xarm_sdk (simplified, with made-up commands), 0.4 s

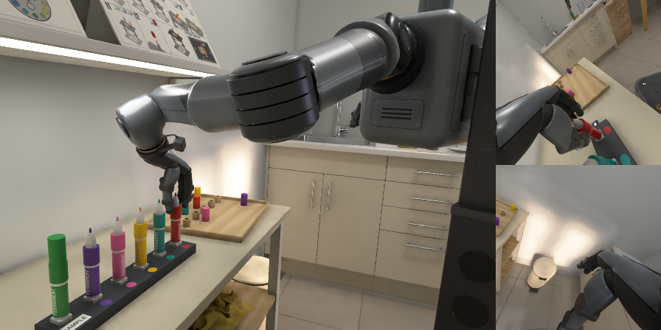R 380 -423 282, 0 -1 -100, 100 -1 0, 96, tips 17 -13 122, 29 106 123, 6 107 125, -18 107 121. L 419 382 119, 0 0 -100, -41 91 0, 32, tips 17 -22 124, 26 -70 124, 6 -71 125, -13 -40 65. Base. Camera -230 814 358, 69 -70 -18, -71 -71 4
right.set_servo_cartesian([380.1, -423.3, 281.7, -180.0, 0.3, 89.5])
right.set_gripper_position(850)
right.move_thumb(16.8, -12.7, 121.9)
right.move_index(29.1, 106.0, 123.5)
right.move_middle(5.6, 107.0, 124.6)
right.move_ring(-18.0, 106.8, 121.1)
left.set_servo_cartesian([419.1, 382.0, 119.1, 179.7, -0.1, -155.7])
left.set_gripper_position(282)
left.move_thumb(16.8, -22.4, 123.5)
left.move_index(25.7, -70.5, 124.4)
left.move_middle(5.6, -71.0, 124.6)
left.move_ring(-13.1, -40.2, 64.6)
base.move(0.0, 0.0, 0.0)

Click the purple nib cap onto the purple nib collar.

right.set_servo_cartesian([379.9, -423.7, 282.0, -180.0, 0.4, 89.5])
left.set_servo_cartesian([418.6, 381.9, 144.4, 179.5, 0.4, -124.5])
left.set_gripper_position(279)
left.move_thumb(16.7, -22.6, 123.5)
left.move_index(26.2, -71.1, 124.4)
left.move_middle(5.6, -70.7, 124.6)
left.move_ring(-13.3, -39.9, 66.3)
base.move(-0.1, 0.2, 0.0)
